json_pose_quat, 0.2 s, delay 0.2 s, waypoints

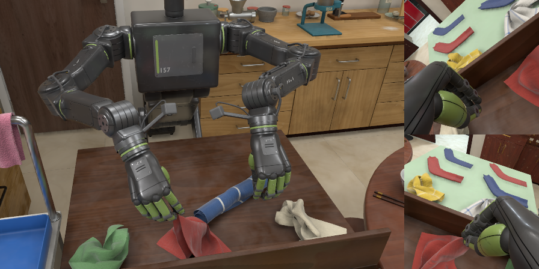R 697 -95 959, 6 43 -90, 100 1 7, 0, tips 14 42 124, 22 49 125, 4 50 125, -13 47 122, -27 49 110. L 664 95 941, 0 -2 -100, -100 1 0, 0, tips 15 -36 124, 21 -49 125, 4 -49 125, -13 -51 122, -27 -53 110. Base. Camera 1238 -160 1496, -82 18 -54, 20 98 1
{"right": {"position": [0.697, -0.095, 0.959], "rotation": [0.132, -0.678, -0.700, -0.180], "gripper": 0.000, "thumb": [0.014, 0.042, 0.124], "index": [0.022, 0.049, 0.125], "middle": [0.004, 0.050, 0.125], "ring": [-0.013, 0.047, 0.122], "little": [-0.027, 0.049, 0.110]}, "left": {"position": [0.664, 0.095, 0.941], "rotation": [0.007, 0.705, -0.709, 0.007], "gripper": 0.000, "thumb": [0.015, -0.036, 0.124], "index": [0.021, -0.049, 0.125], "middle": [0.004, -0.049, 0.125], "ring": [-0.013, -0.051, 0.122], "little": [-0.027, -0.053, 0.110]}, "base": [0.000, 0.000, 0.000]}

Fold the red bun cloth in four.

{"right": {"position": [0.697, -0.095, 0.961], "rotation": [0.127, -0.678, -0.701, -0.179], "thumb": [0.016, 0.053, 0.121], "index": [0.021, 0.042, 0.123], "middle": [0.004, 0.047, 0.124], "ring": [-0.013, 0.048, 0.122], "little": [-0.027, 0.050, 0.110]}, "left": {"position": [0.663, 0.094, 0.943], "rotation": [0.006, 0.705, -0.709, 0.007], "thumb": [0.016, -0.038, 0.123], "index": [0.021, -0.047, 0.125], "middle": [0.004, -0.050, 0.125]}}
